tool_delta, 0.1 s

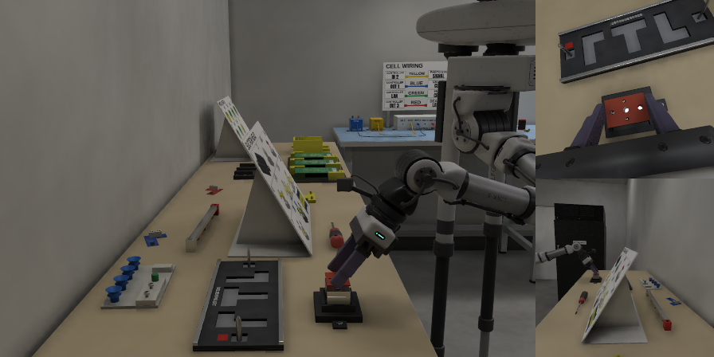R 114 366 893, -60 80 2, 4 1 100, 59. Base. Camera 436, 0 21 98, 100 2 0

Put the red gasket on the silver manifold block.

R498500503500500500490 B500500500
